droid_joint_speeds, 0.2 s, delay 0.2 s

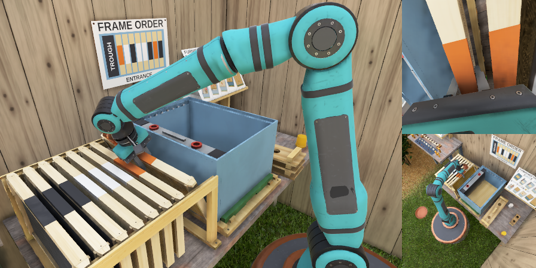R joints -20 10 108 -23 77 37, 661 133 252, -7 -43 -90, 13 89 -43, 27. Base. Camera 95 644 716, 50 -75 -44, -83 -55 -1

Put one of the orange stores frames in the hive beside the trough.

[-0.01, -0.02, -0.04, 0.01, 0.06, -0.02, 0.86, 0.000, 0.000, 0.00]
